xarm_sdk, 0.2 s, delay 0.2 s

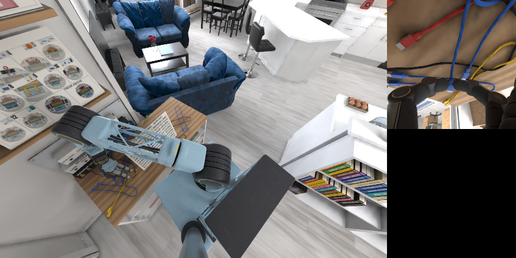R 556 466 868, -36 19 -91, -58 -82 6, 7, tips 0 -17 159, 30 126 156, 0 13 161, -30 126 156. Base. Camera -7 158 1898, 41 -35 -84, -65 -76 0
arm.set_servo_cartesian([555.6, 466.0, 868.3, 176.5, 24.0, -36.6])
arm.set_gripper_position(38)
arm.move_thumb(0.0, -17.0, 159.2)
arm.move_index(30.3, 125.8, 155.8)
arm.move_middle(0.0, 13.0, 160.5)
arm.move_ring(-30.3, 125.6, 155.6)
base.move(0.0, 0.0, 0.0)

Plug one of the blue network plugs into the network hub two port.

arm.set_servo_cartesian([533.7, 485.5, 870.1, 176.4, 23.3, -37.7])
arm.set_gripper_position(0)
arm.move_thumb(0.0, 0.5, 147.5)
arm.move_index(30.3, 126.5, 155.8)
arm.move_middle(0.0, -13.3, 141.6)
arm.move_ring(-30.3, 125.6, 155.5)
base.move(0.1, 0.0, 0.0)
